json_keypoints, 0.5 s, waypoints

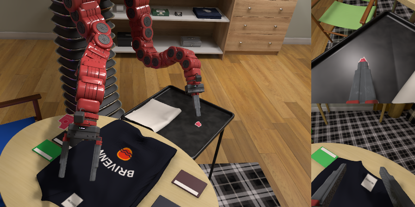R 646 -630 930, 41 -59 -69, -83 -55 -2, 76. L 654 15 785, 54 -40 -74, -59 -81 0, 0. Camera 1098 -890 1535, -49 65 -58, 77 64 6
{"right": {"points": [596.3, -558.5, 1012.6, 685.4, -603.3, 930.5, 605.8, -656.3, 928.7]}, "left": {"points": [589.0, 63.0, 873.4, 648.0, 7.1, 784.6, 659.9, 23.2, 784.5]}}

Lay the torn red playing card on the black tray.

{"right": {"points": [605.1, -576.7, 1013.8, 691.6, -628.9, 933.3, 609.0, -677.0, 932.5]}, "left": {"points": [589.2, 63.6, 873.7, 648.1, 7.6, 784.8, 660.1, 23.9, 784.8]}}
